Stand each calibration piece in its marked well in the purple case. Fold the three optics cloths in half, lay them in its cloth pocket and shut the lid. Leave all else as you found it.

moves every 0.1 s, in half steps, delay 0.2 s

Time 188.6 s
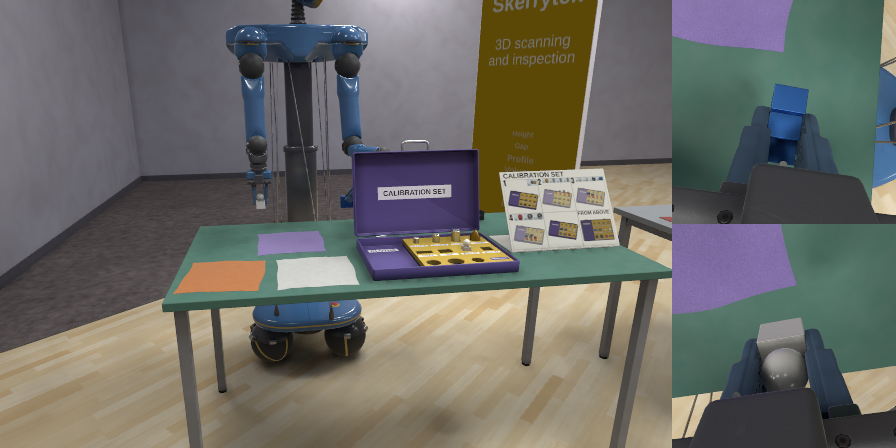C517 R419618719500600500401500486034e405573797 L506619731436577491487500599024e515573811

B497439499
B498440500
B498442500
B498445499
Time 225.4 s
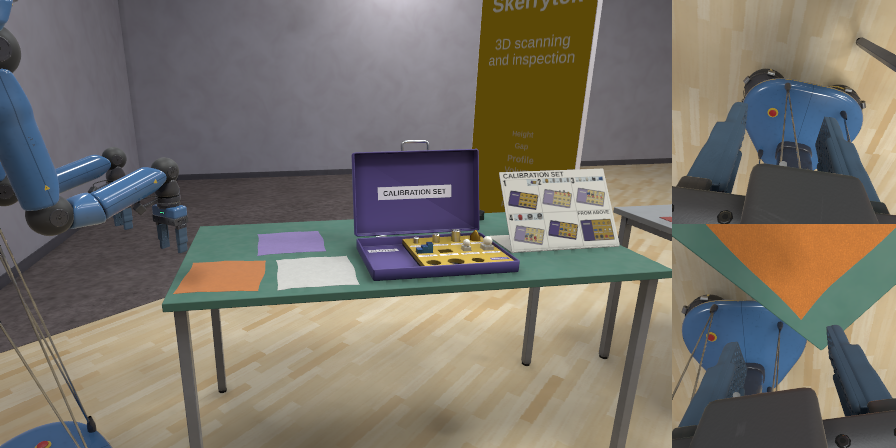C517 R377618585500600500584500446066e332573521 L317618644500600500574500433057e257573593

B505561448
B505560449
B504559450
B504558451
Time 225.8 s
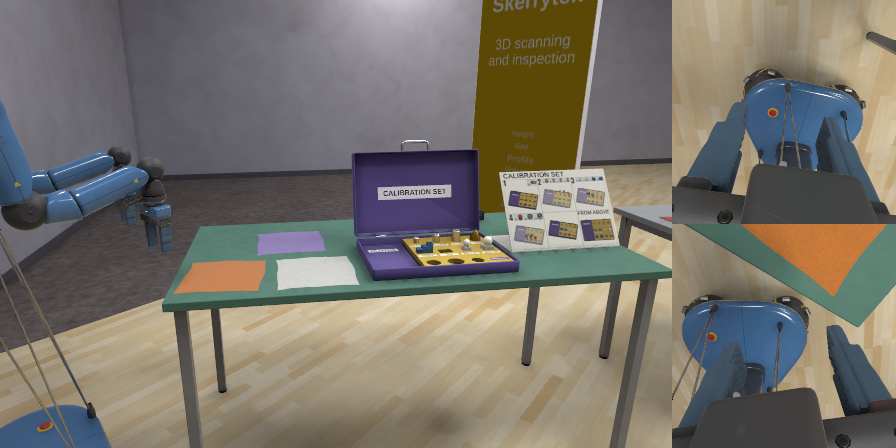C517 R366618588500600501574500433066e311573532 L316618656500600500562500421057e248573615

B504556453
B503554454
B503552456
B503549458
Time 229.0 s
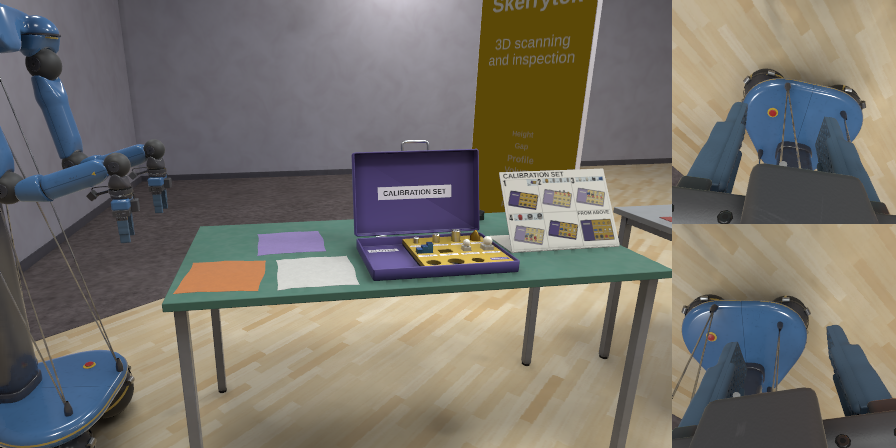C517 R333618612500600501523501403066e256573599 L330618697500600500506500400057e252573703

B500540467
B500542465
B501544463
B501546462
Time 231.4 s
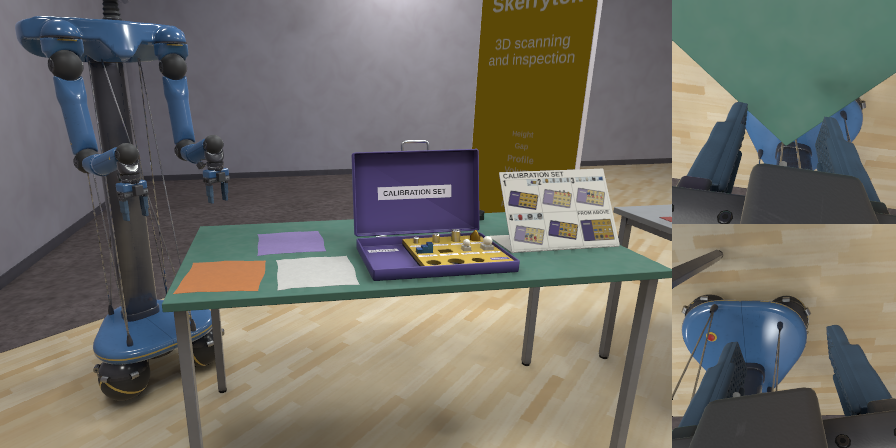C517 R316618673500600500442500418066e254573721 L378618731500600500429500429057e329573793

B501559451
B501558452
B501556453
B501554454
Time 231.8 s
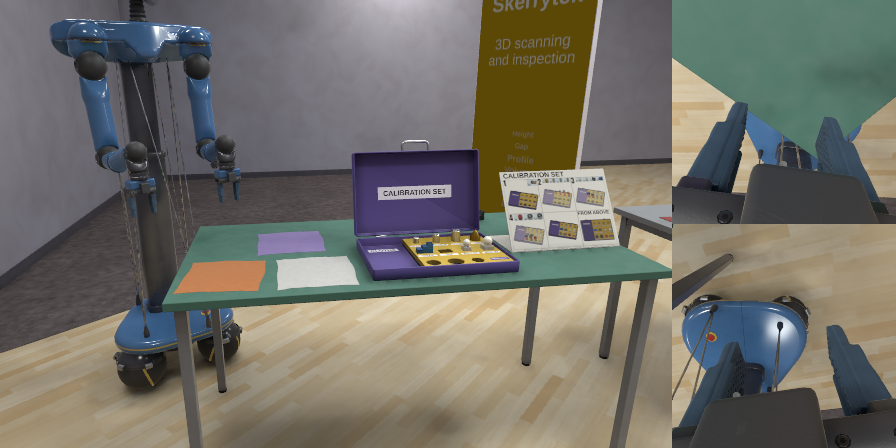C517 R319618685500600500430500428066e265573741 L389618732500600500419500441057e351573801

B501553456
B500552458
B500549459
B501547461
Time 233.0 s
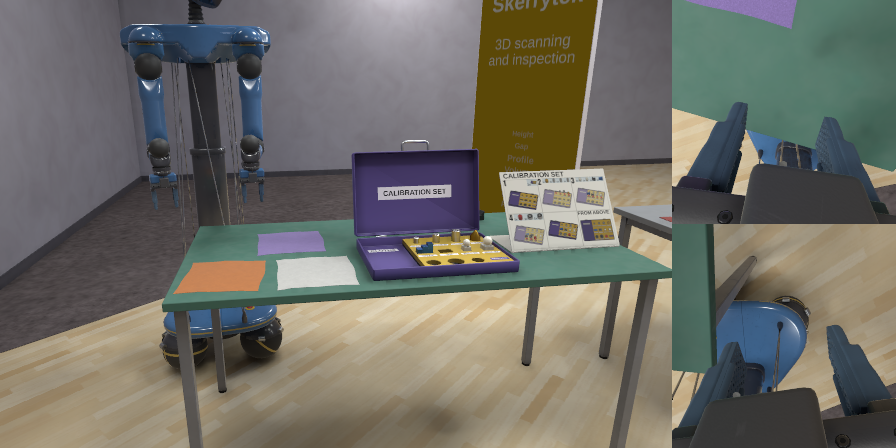C517 R331618708500600500410500457066e302573781 L414618729500600500404500473057e403573807

B499522482
B500519484
B500516486
B500513489
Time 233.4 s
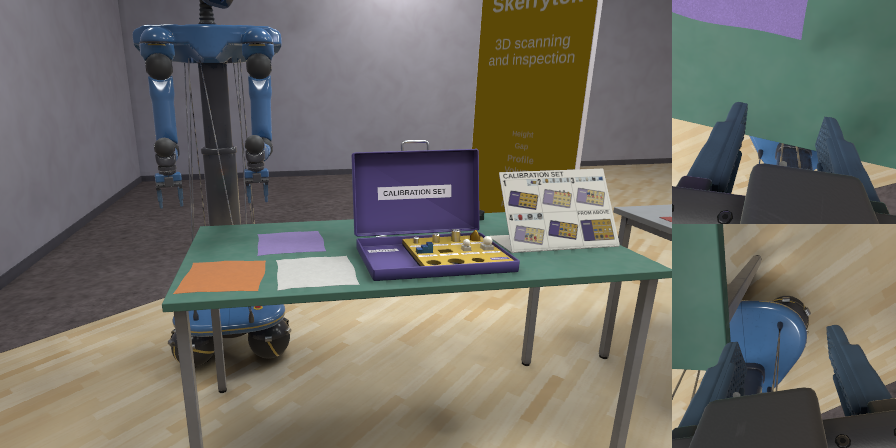C517 R335618712500600500407500463066e310573787 L418618727500600500402500479057e413573806

B500510492
B500507494
hold
B500501500
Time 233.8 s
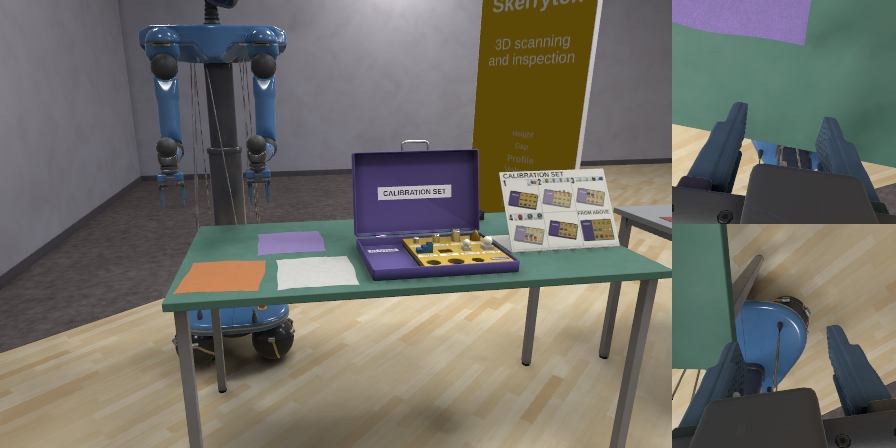C517 R336618714500600500406500466066e315573790 L420618726500600500402500482057e418573805

B500503500
B500506500
B499509500
B499512500
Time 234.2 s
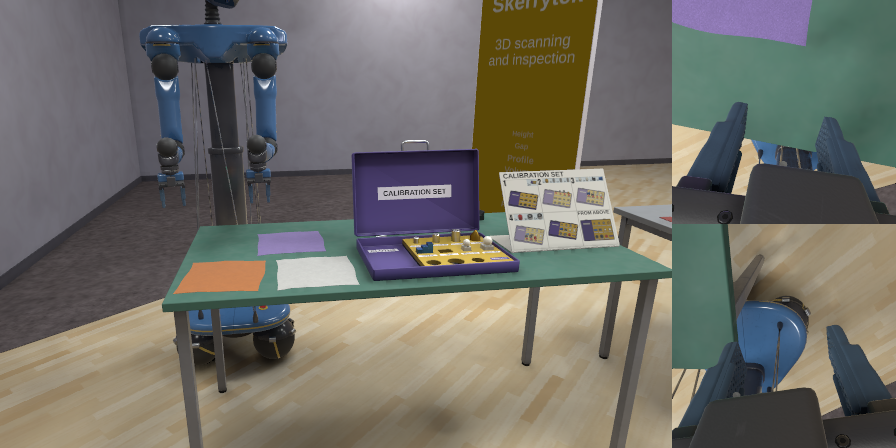C517 R337618714501600500406501466066e316573790 L421618726500600500402500482057e419573805

B500515500
B500518500
B500521500
B500523500
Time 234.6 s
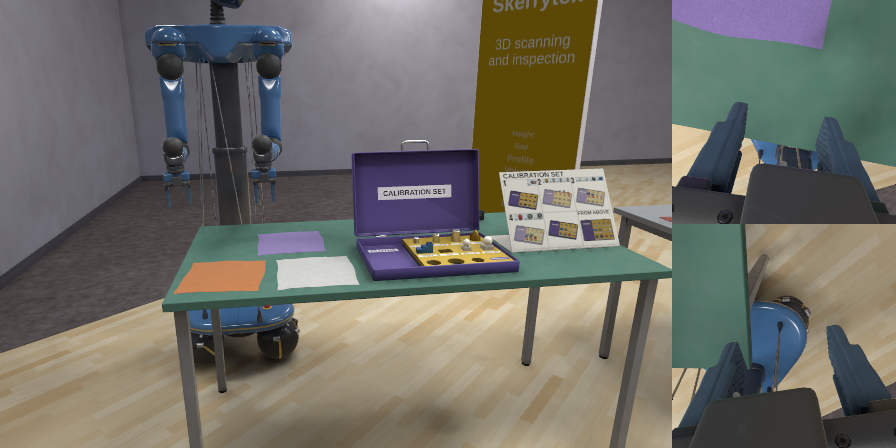C517 R343618715500600500406500466066e321573791 L427618727500600500402500482057e424573806

B499526500
B499529500
B499531500
B499534500
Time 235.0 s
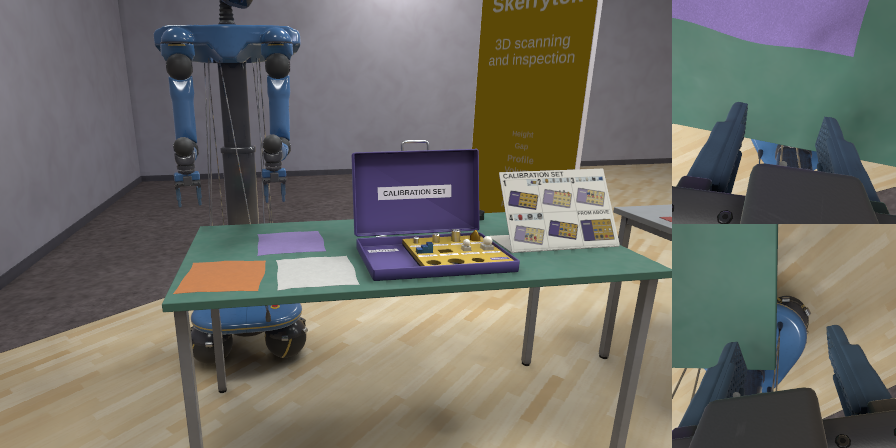C517 R353618717501600500406501466066e331573793 L437618729500600500402500482057e434573807

B499537500
B500539500
B500541500
B499543500
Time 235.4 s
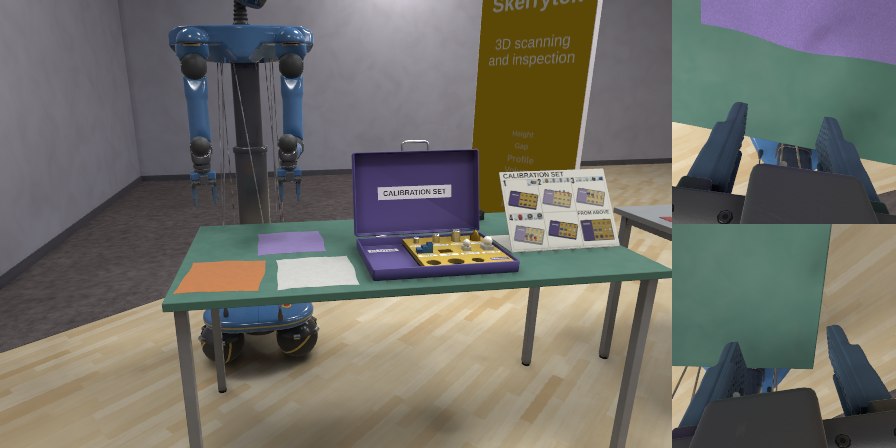C517 R369618720501600500406501466066e346573795 L453618732500600500402500482057e449573810

B499545500
B499547500
B499550500
B499551500
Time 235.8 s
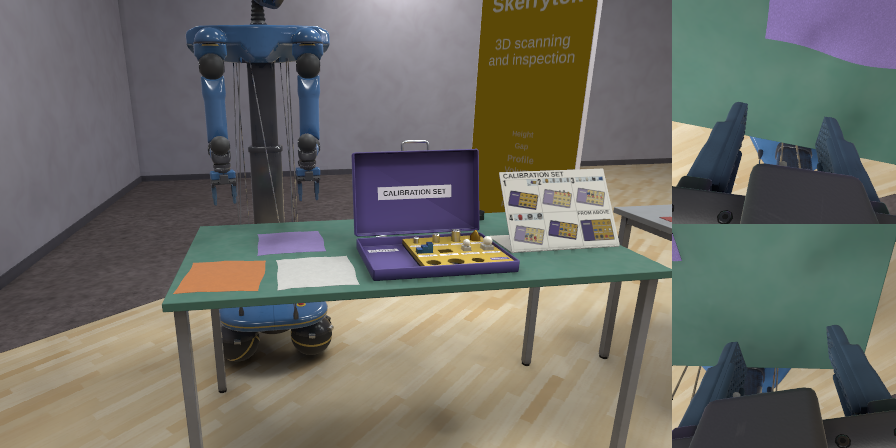C517 R388618723501600500406501466066e365573798 L472618735500600500402500482057e468573813

B499553500
B499554500
B499556500
B499557500
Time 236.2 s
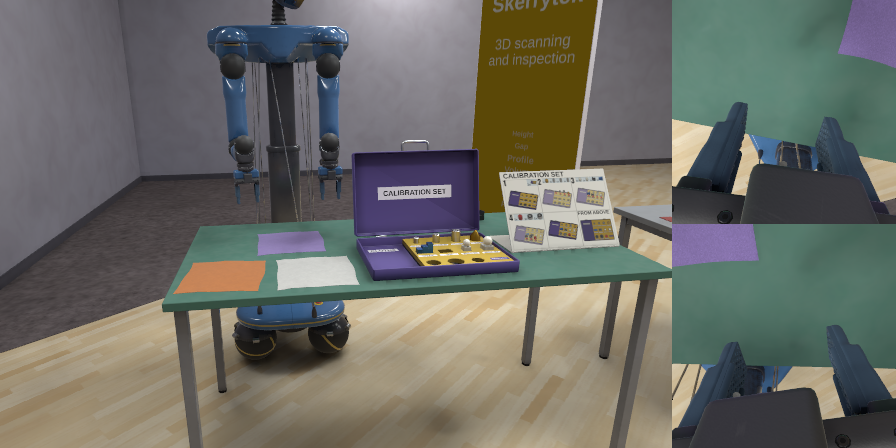C517 R411618726501600500406500466066e387573802 L495618739500600500402500482057e491573817

B498559500
B498560500
B499561500
B499562500
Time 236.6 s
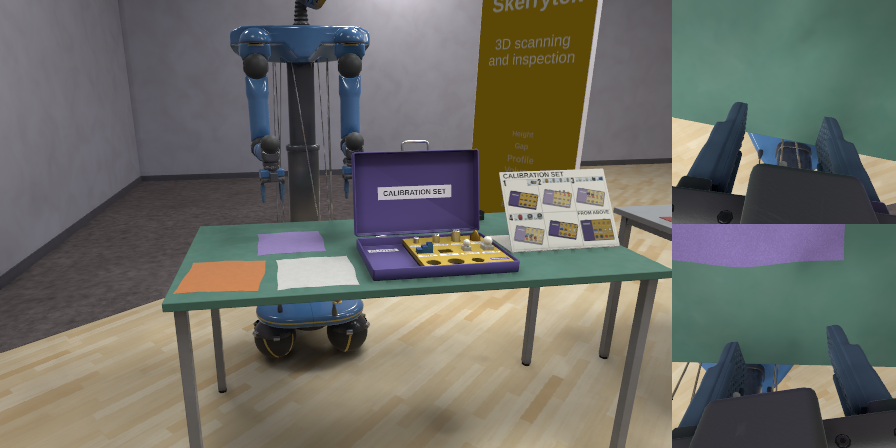C517 R437618731501600500406501466066e413573806 L521618743500600500402500482057e516573821

B499562500
B499563500
B499563500
B498563500
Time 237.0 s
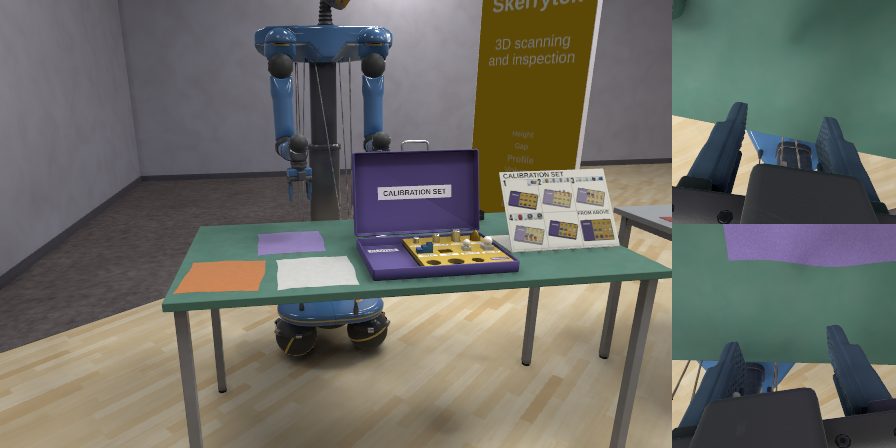C517 R464618735500600500406500466066e440573811 L548618747500600500402500482057e543573825

B498564500
B499564500
B499564500
B499563500
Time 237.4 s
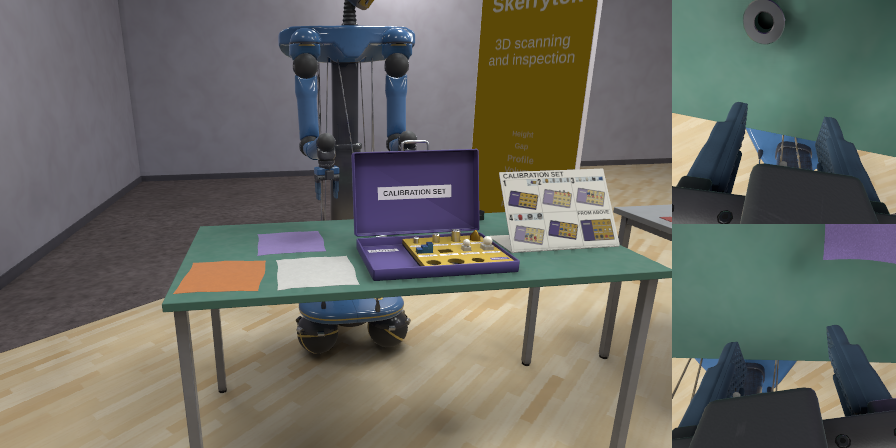C517 R492618740500600500406500466066e468573816 L576618752500600500402500482057e571573830

B498563500
B498562500
B499563500
B499561500
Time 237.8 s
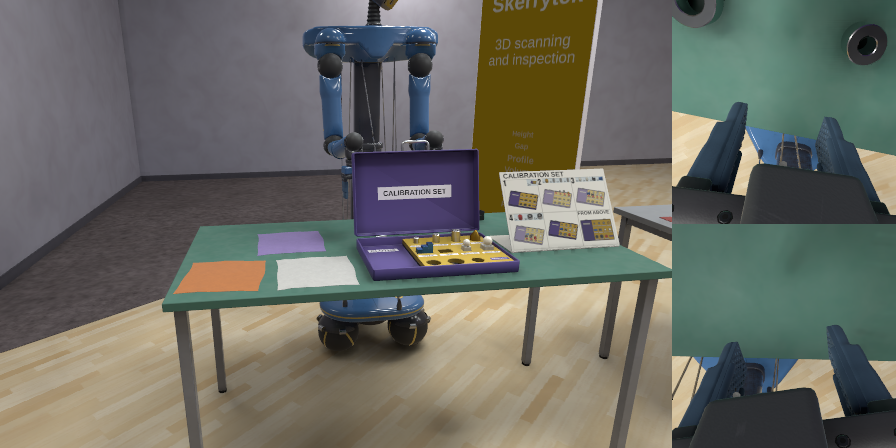C517 R524618745500600500406500466066e503573821 L608618757500600500402500482057e606573836

B499560500
B499559500
B499559500
B498556500
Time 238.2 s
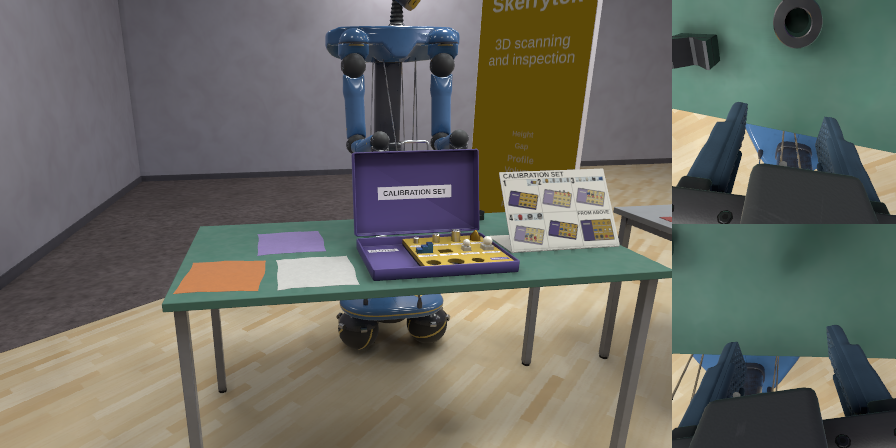C517 R547618749500600500406500466066e523573825 L632618761500600500402500482057e626573839

B499555500
B499554500
B499552500
B499550500
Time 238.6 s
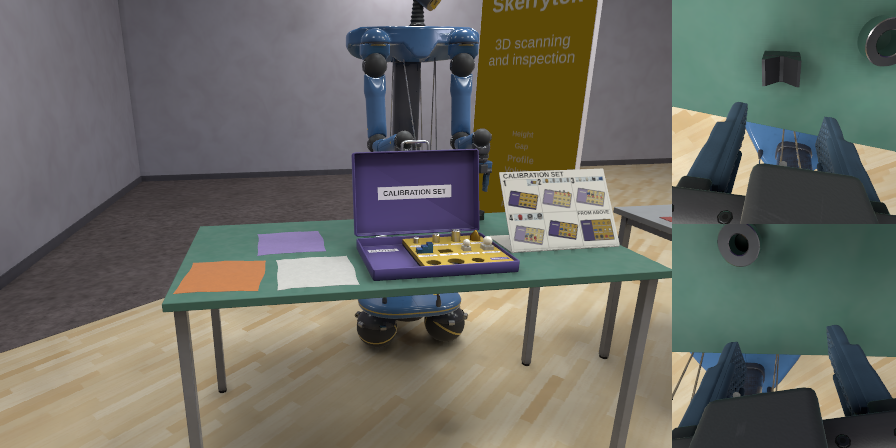C517 R572618753500600500406500466066e548573829 L656618766500600500402500482057e652573844

B499548500
B499547500
B499544500
B499542500
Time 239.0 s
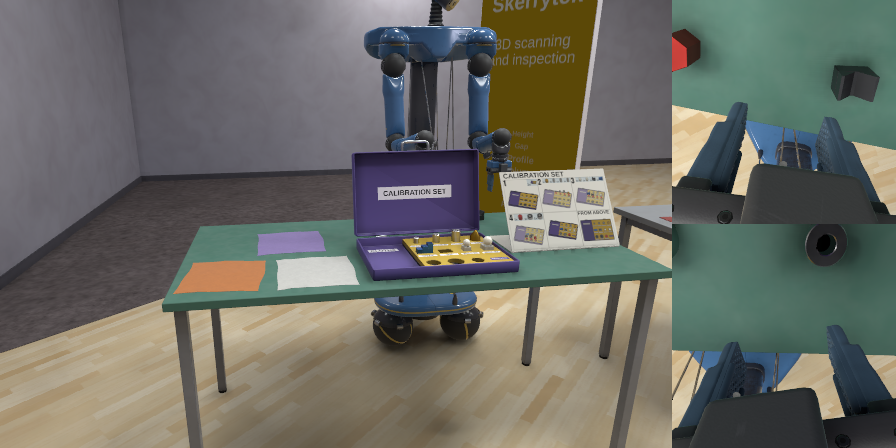C517 R594618757500600500406500466066e571573833 L678618769500600500402500482057e674573847

B499540500
B499538500
B499535500
B500532500
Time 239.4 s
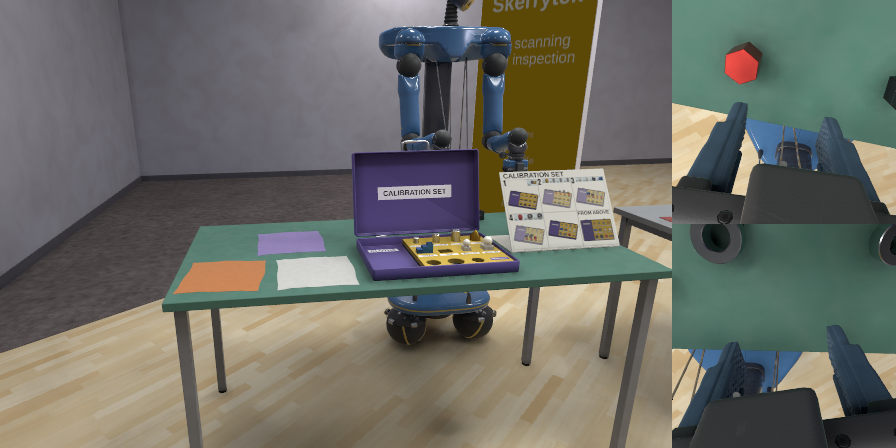C517 R613618760500600500406500466066e590573836 L697618772500600500402500482057e693573850

B500529500
B499527500
B499525500
B500522500
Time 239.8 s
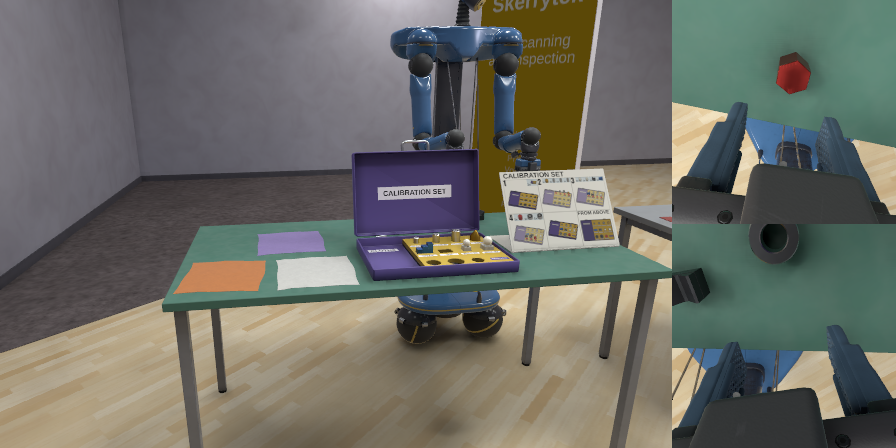C517 R626618762500600500406500466066e604573838 L711618774500600500402500482057e707573853

B500519500
B499516501
B499513500
B500510500
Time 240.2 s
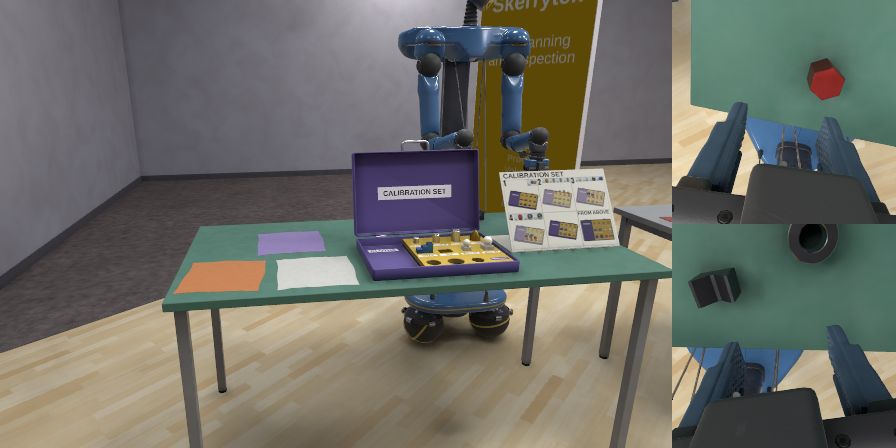C517 R636618764500600500406500466066e614573840 L720618776500600500402500482057e717573854

B500508500
B500505500
hold
hold
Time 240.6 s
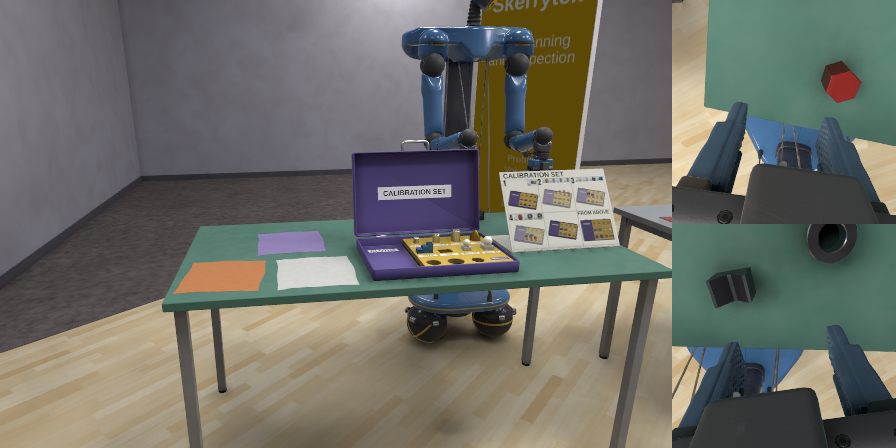C517 R640618765500600500406500466066e619573841 L724618777500600500402500482057e722573855

hold
R509510499 L486510498
R523520498 L475520493
R534528496500502500500 L465528488500502500500
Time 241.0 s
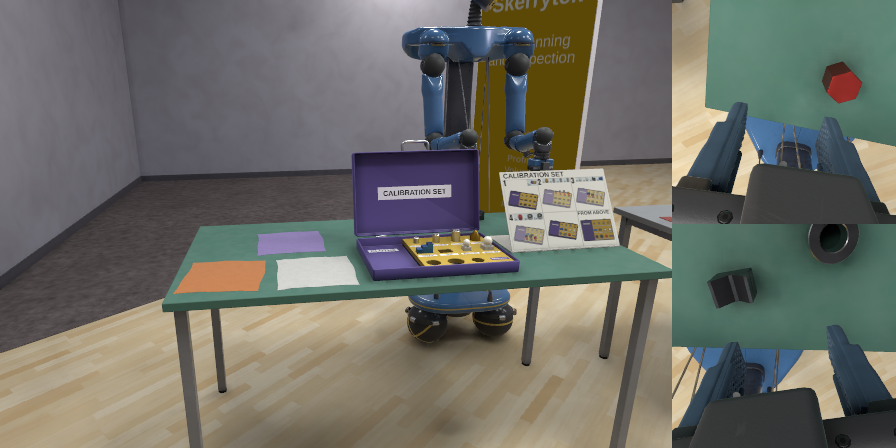C517 R640619765501600500406500466066e619573841 L724618777500600500402500482057e722573855

R540536494 L458536486
R541538493500502500500 L454538484500502500500
R540538494 L454538484
R532542497500502500500 L462542488498502501500
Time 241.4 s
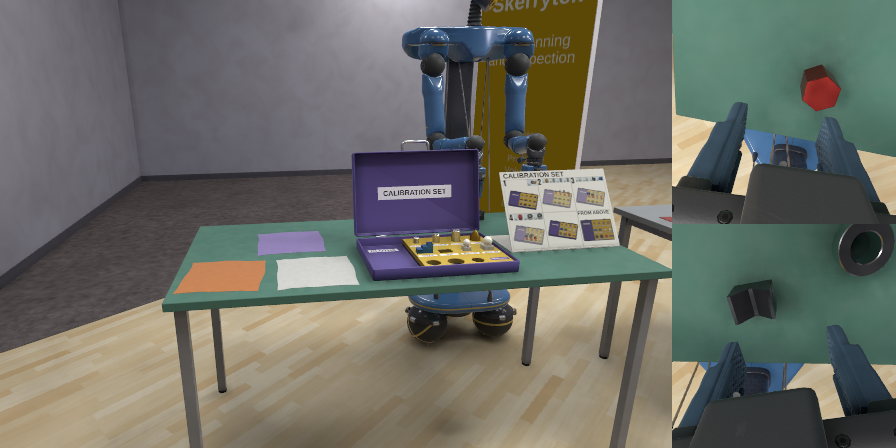C517 R648626764500600500406500467066e621573839 L715626774500600501401500483057e721573854

R523546498500502500497 L471546494
R513550498 L482552496
R506552501 L493554497
R501542502 L497544500
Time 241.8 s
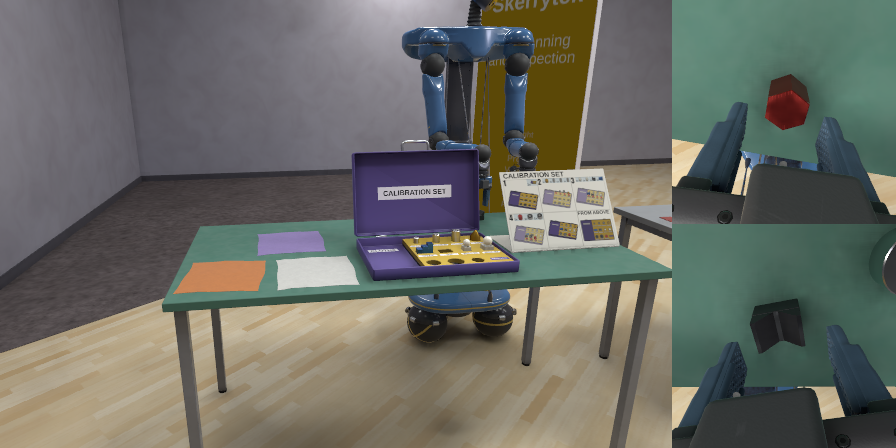C517 R654636762500600501405500468066e623572836 L707636772500600500401500484057e719572851

R500528500 L500530500
L500516500
R500502500
hold
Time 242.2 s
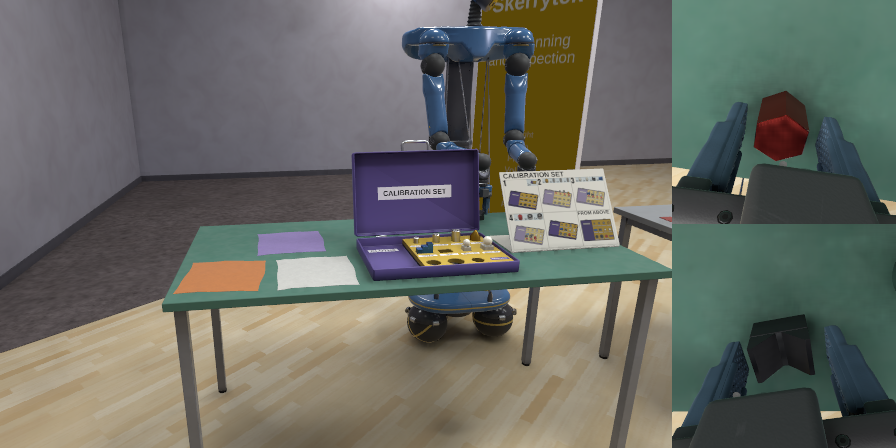C517 R655644762500600501405500468063e624572835 L707645772500600500401500484057e719572849

hold
R500500500500500500460 L500498500500500500460
R500500500500500500460 L500498500500500500460
R500498500500500500460 L500500500500500500460
hold
R500500500500500500460 L500500500500500500460
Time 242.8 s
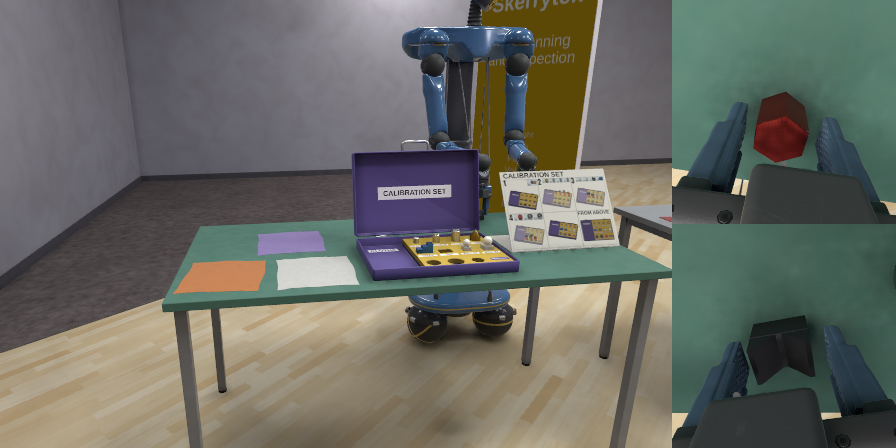C517 R655644762500600500405500468055e624572835 L707645771500600500401500484051e719572849

R500500500500500500490 L500498500500500500490
R500500500500500500490 L500498500500500500490
R500500500500500500490 L500500500500500500490
hold
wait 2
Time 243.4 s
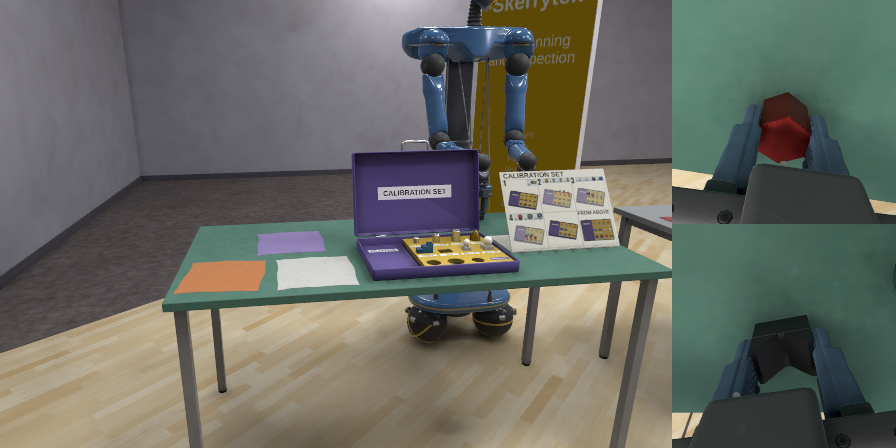C517 R655644762500600500405500468044e624572835 L707645772500600500401500484036e719572849

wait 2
R500488500 L500478500
R500474500 L501454502499502498500
R500460500 L508444504499508498500
R498450501 L517446507500514500500
R494450502 L526454509500520500500
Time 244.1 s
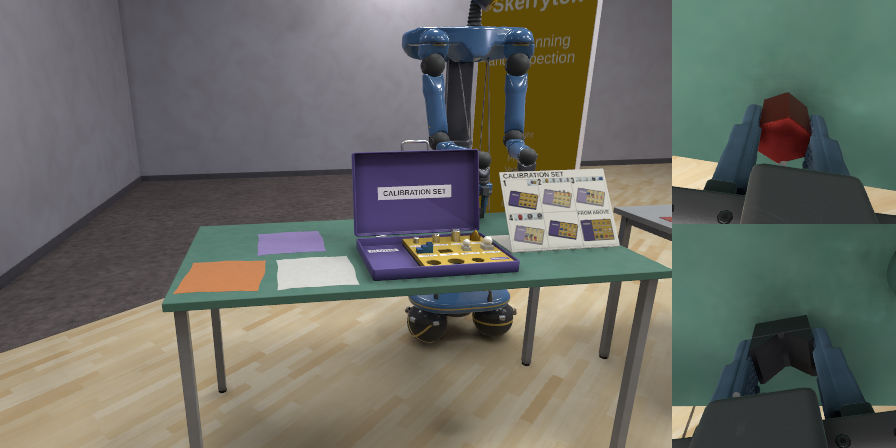C517 R655641762500600500405500468044e624572835 L707638772500600500401500486036e719572850

R491454504 L533464511502526499500
R485458503500506500500 L535468512502528499500
R478460503499512498500 L537468510500530500500
R472462505500514500500 L537468510500530500500
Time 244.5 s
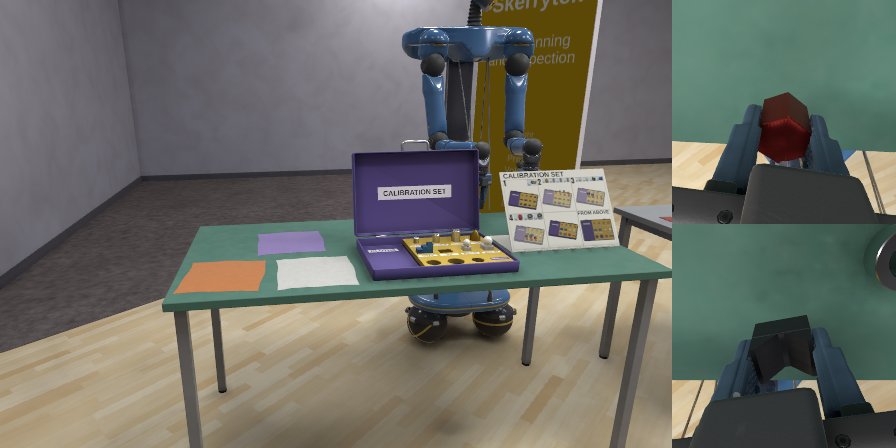C517 R653630763500600500405500469044e623572836 L714629774500600500400500503036e720573853

R469464508500514500500 L535468512500528500500
R469468508500514500500 L533472511500526500500
R471472508500514500500 L530474511502524499500
R479476505498510501500 L523478508502520499500
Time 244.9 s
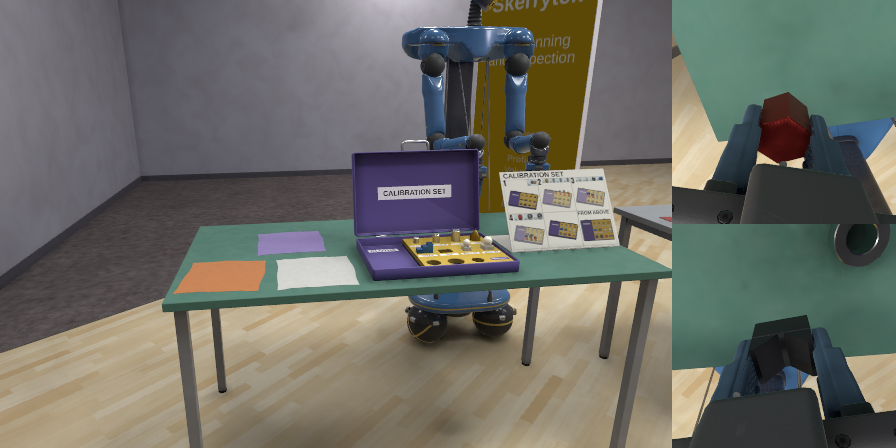C517 R647623764501600500402501479044e621573839 L722622776500600500403500525036e722573855

R482482503500508503500 L516484506500514500500
R491490501501504502500 L510492503
R498494501 L504496502499502498500
L500498500
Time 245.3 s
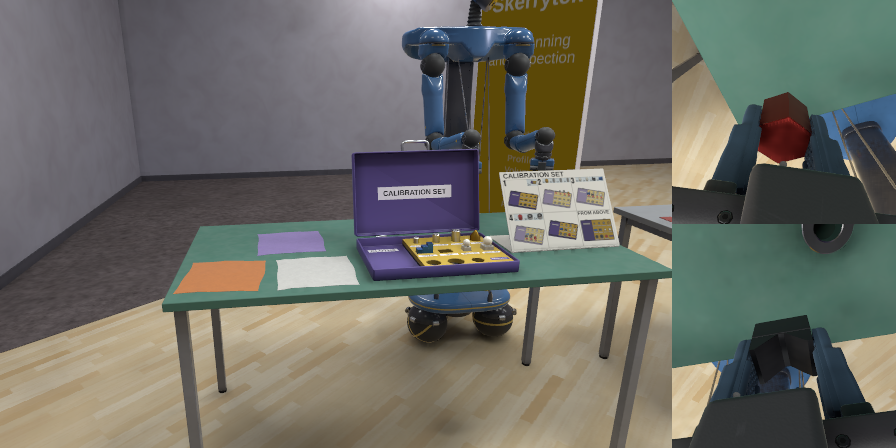C517 R642618765500600500401500487044e620573841 L726618777500600500407500538036e723573856

L500500500500500500500
hold
hold
L498498501 B500499500
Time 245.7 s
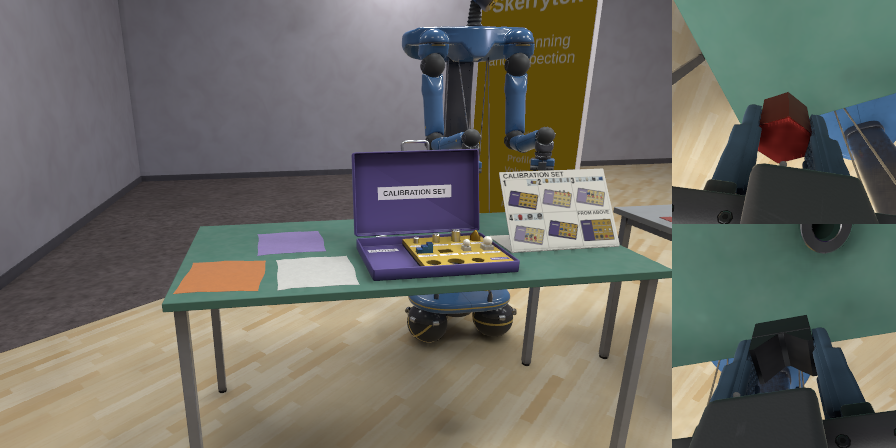C517 R642618765500600500401500486044e620573841 L727618777500600500408500538036e723573856

B500496500
B500492500
B500489500
B501486500
B501483500
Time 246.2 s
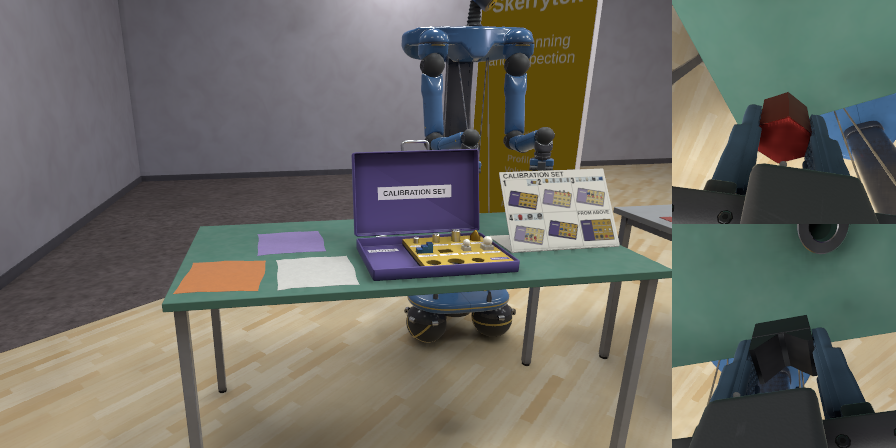C517 R641618765500600500401500486044e618573840 L725618777500600500408500538036e721573856

B501480500
L500498500 B501477500
B501474500
B501471500
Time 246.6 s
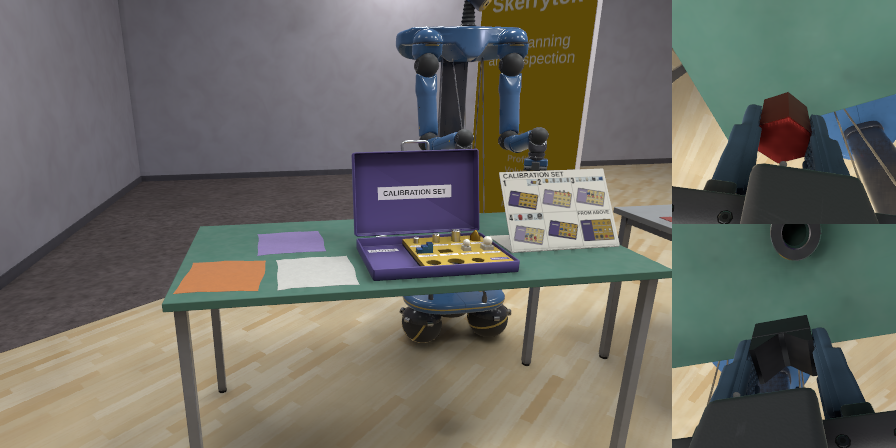C517 R633618763500600500401500486044e610573839 L717618776500600500408500538036e714573854

B501468500
B501465500
B501463499
B501460499
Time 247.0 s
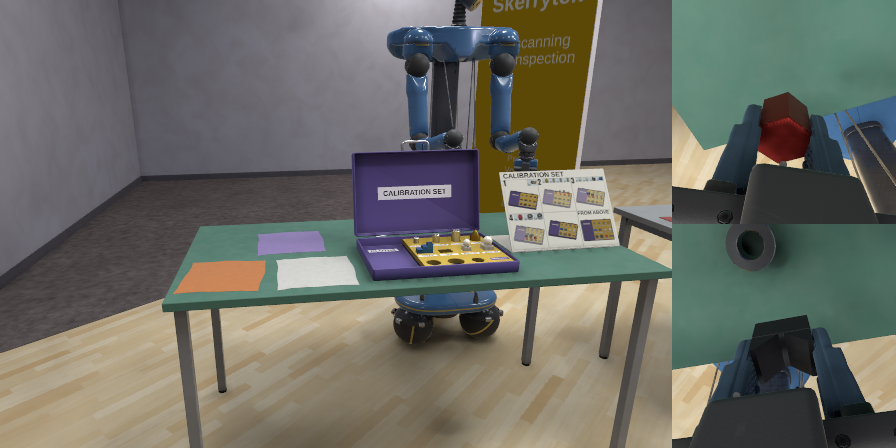C517 R621618761500600500401500486044e598573837 L705618773500600500408500538036e701573852

B501458500
B502455500
B502454500
B502451500
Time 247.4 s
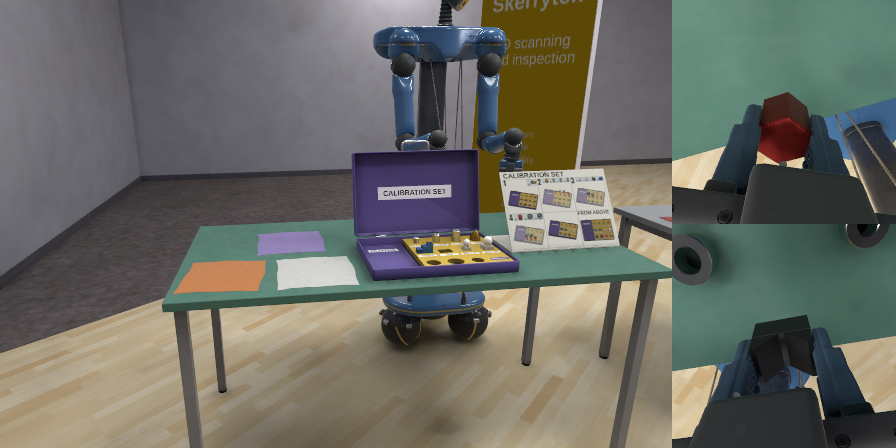C517 R603618758500600500401500487044e580573834 L687618770500600500408500538036e683573849

B501449500
B502447500
B502445500
B502443499
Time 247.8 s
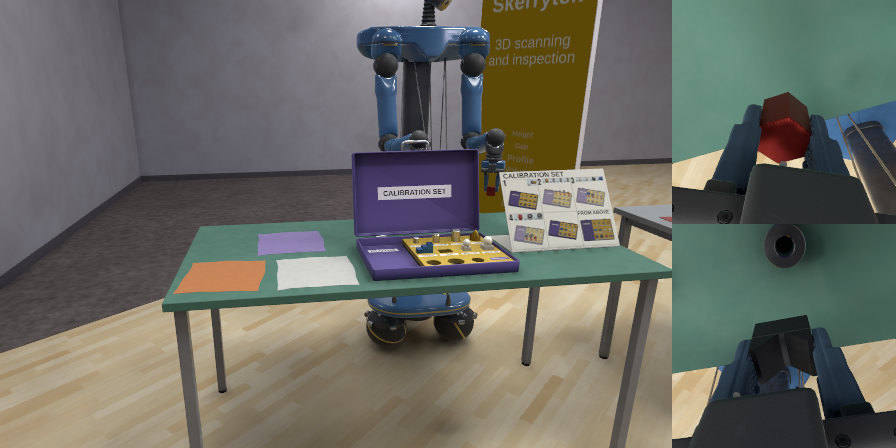C517 R582618754500600500401500487044e559573830 L666618766500600500408500538036e662573845

B502442499
B502441500
B502440500
B502438500
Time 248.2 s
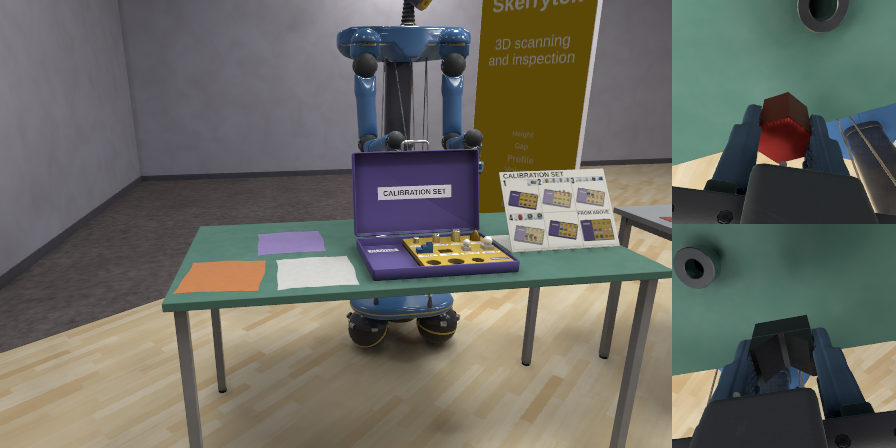C517 R557618750500600500401500487044e534573825 L641618762500600500408500538036e637573840

B502437500
B502436500
B502435499
B502435499
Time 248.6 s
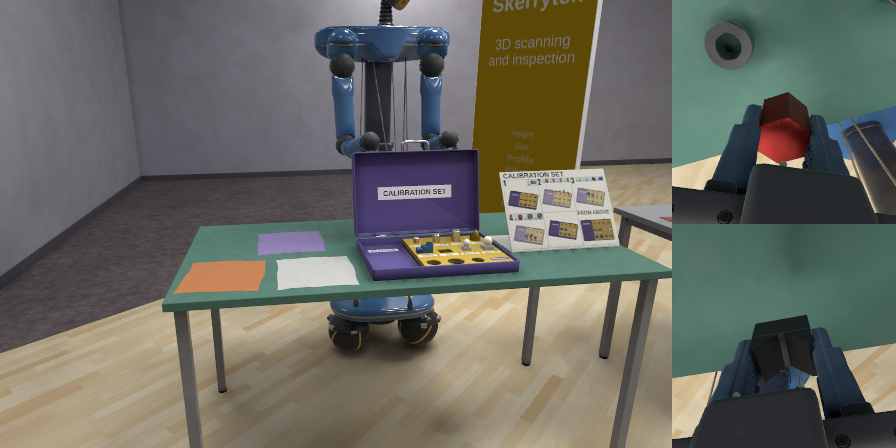C517 R530618745500600500401500487044e507573821 L614618757500600500408500538036e610573836

B502435500
B503434500
B503434500
B502435500
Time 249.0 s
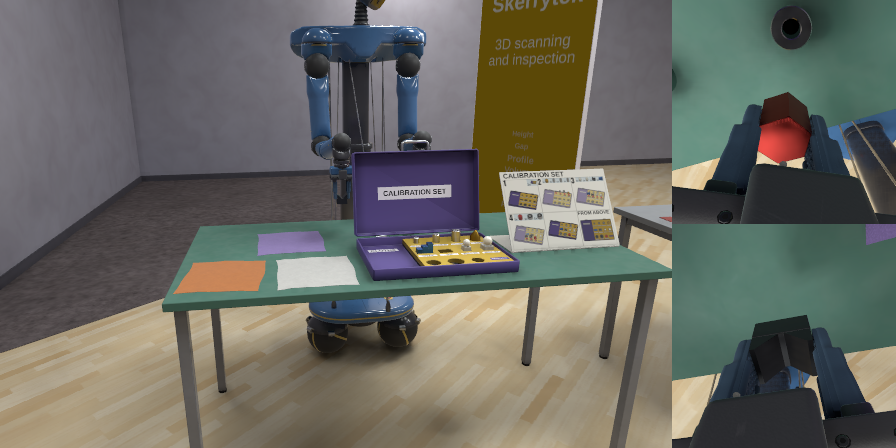C517 R500618740500600500401500487044e478573816 L585618752500600500408500538036e581573831

B502435500
B502434499
B502435499
B502436500
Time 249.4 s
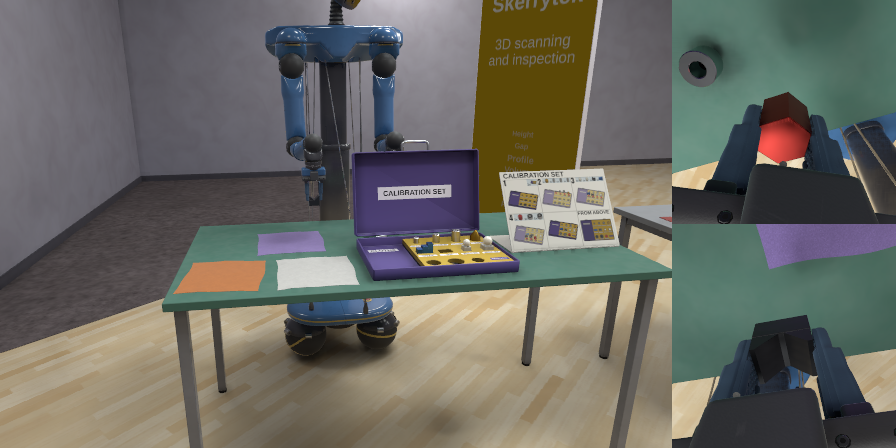C517 R472618735500600500401500487044e449573810 L556618746500600500408500538036e552573825

B502437500
B502438500
B502439500
B502441500
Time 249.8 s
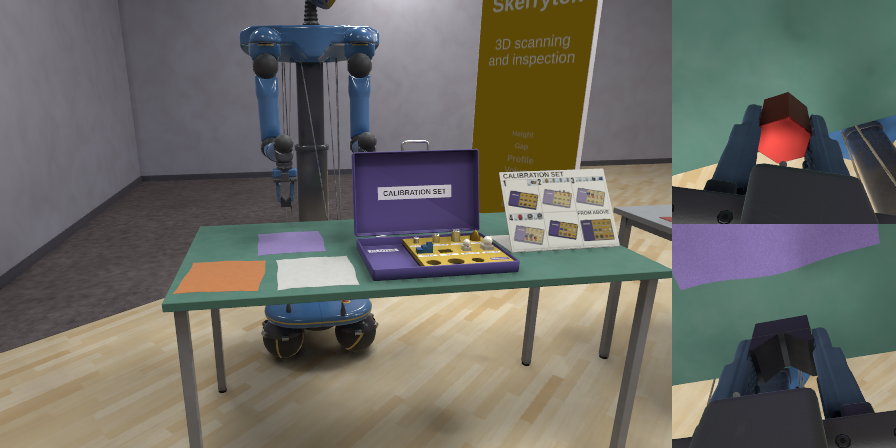C517 R443618730500600500401500487044e421573806 L527618742500600500408500539036e524573820

B502442499
B502443499
B502445500
B502447500
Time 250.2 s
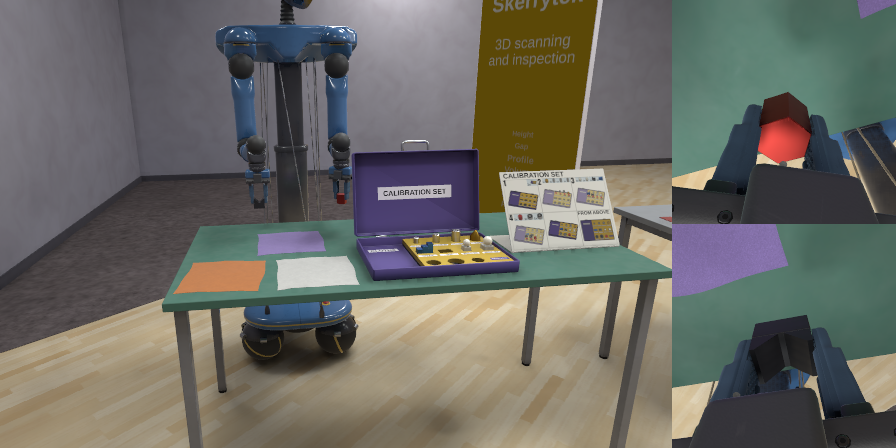C517 R416618725500600500401500487044e394573801 L501618737500600500408500539036e497573816

B502448500
B502450500
B502453500
B501455500
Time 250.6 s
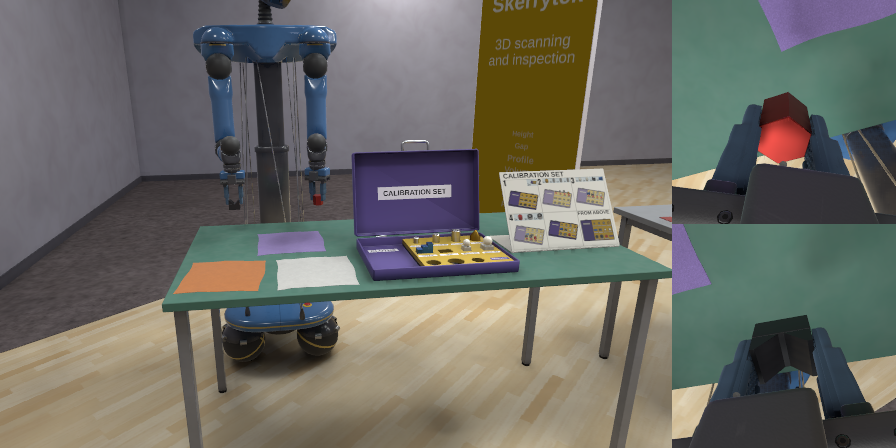C517 R392618721500600500401500487044e370573797 L477618733500600500408500539036e474573811

B501457500
B501460499
B502462499
B502465500
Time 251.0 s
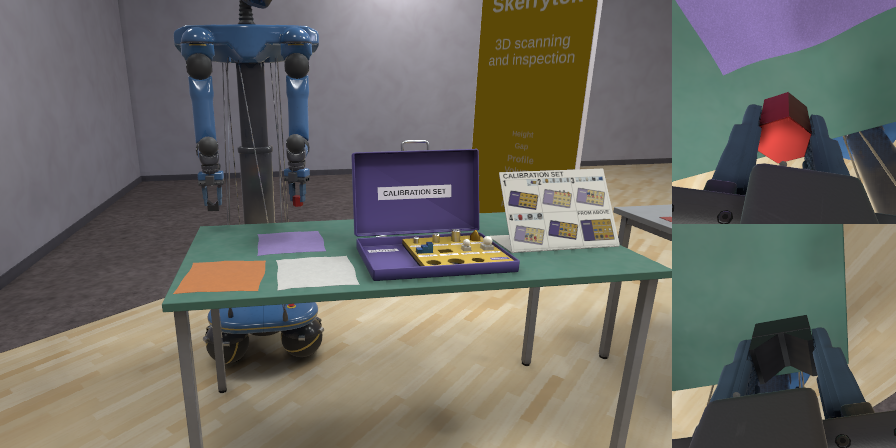C517 R372618718500600500401500487044e350573793 L457618729500600500408500539036e454573808

B501468500
B501471500
B501473500
B501476500
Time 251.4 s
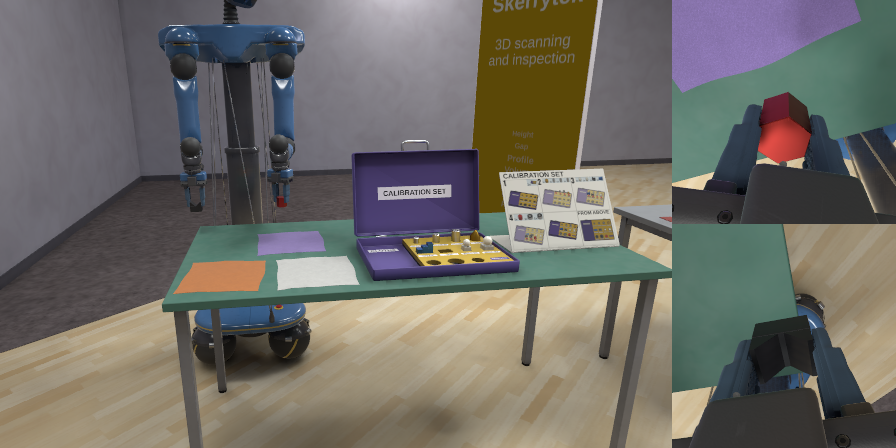C517 R356618715500600500401500487044e335573791 L441618726500600500408500539036e438573805

B500479500
B500482500
B501485500
B501489500
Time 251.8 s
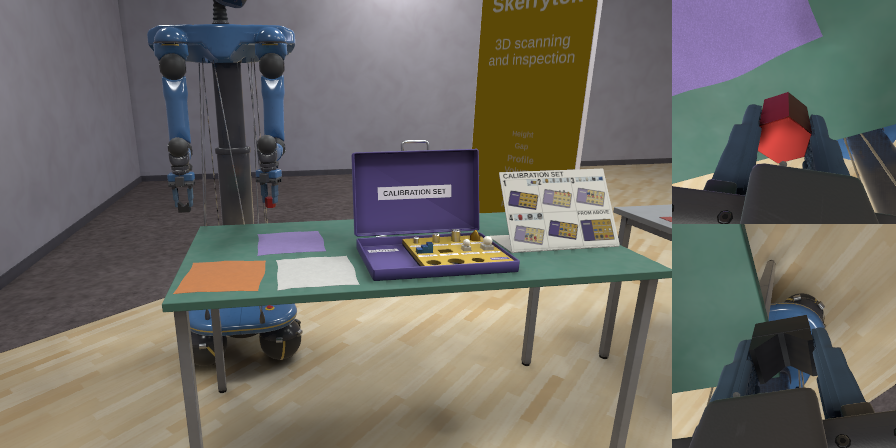C517 R346618713500600500401500487044e324573789 L430618725500600500408500539036e427573803

B500492500
B500495500
hold
B500498501
